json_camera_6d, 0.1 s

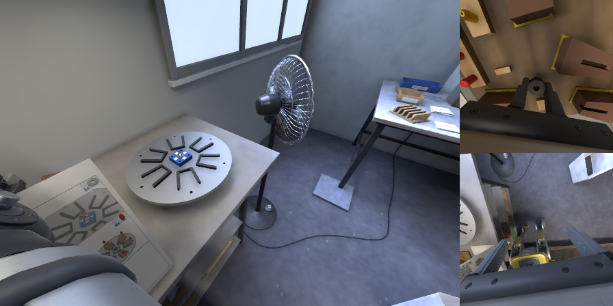R 289 -41 150, 0 76 65, 88 31 -36, 110. L -533 176 453, 0 76 65, -44 -58 68, 29. Base. Head 28 41. Camera 1352, 0 -76 -65
{"right": {"position": [0.289, -0.041, 0.150], "rotation": [0.471, -0.574, 0.670, 0.882, 0.307, -0.358], "gripper": 0.110}, "left": {"position": [-0.533, 0.176, 0.453], "rotation": [-0.900, 0.284, -0.331, -0.436, -0.585, 0.684], "gripper": 0.029}, "base": [0.000, 0.000, 0.000], "head": [0.490, 0.708]}

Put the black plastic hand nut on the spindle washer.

{"right": {"position": [0.290, -0.041, 0.150], "rotation": [0.471, -0.574, 0.670, 0.882, 0.307, -0.357], "gripper": 0.110}, "left": {"position": [-0.512, 0.135, 0.435], "rotation": [-0.900, 0.284, -0.330, -0.435, -0.585, 0.685], "gripper": 0.001}, "base": [0.000, 0.000, 0.000], "head": [0.489, 0.707]}
